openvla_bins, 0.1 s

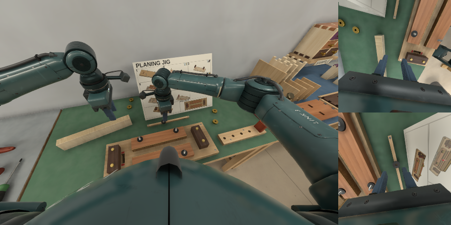R -27 14 568, -1 66 75, -27 -73 63, 41. L -218 2 436, -1 65 76, 26 73 -62, 38. Base. Head 0 49. Camera 510, 0 -66 -75

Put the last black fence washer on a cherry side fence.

127 128 129 128 128 128 94 128 128 128 128 128 128 87 128 128 128 128 128
